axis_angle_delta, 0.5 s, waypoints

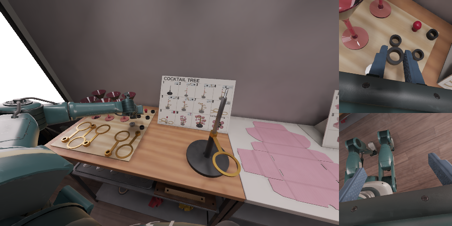R 216 -250 306, 0 0 -100, 0 -100 0, 110. L 559 486 86, 62 41 -67, 56 -83 1, 28. Base. Head 25 34. Camera 109 38 496, 75 35 -56, 43 -90 0

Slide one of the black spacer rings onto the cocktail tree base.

right position: 0.0 0.0 0.0
left position: -2.3 -15.0 13.1; rotation: 0.01 0.00 -1.00 30.7; gripper: 0.0
base: 0.0 0.0 0.0
